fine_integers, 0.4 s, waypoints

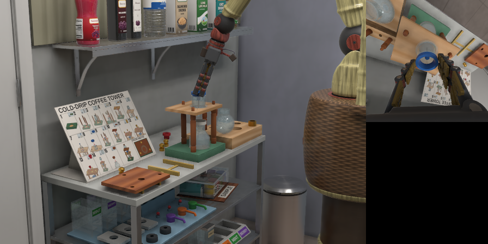R 631 25 269, 31 14 -94, -39 92 0, 58. Base. Camera -282 1963 657, 44 -87 -24, -89 -45 0
63073,2547,26874,-5575,27445,1020,5771,0,0,0

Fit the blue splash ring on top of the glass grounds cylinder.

63047,2504,26409,-5566,27442,1022,7688,-52,-55,2
